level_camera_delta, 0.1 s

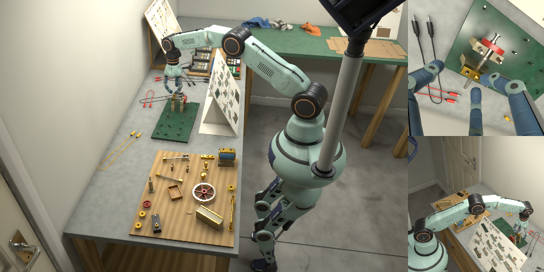R -130 870 1392, 1 100 -5, -15 -4 -99, 45, tips 0 -61 147, 13 8 147, -14 8 147. Base. Camera 1853, 2 65 76, 100 -3 0

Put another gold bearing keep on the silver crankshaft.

Rt500496501i499500500m502499500 B500500500
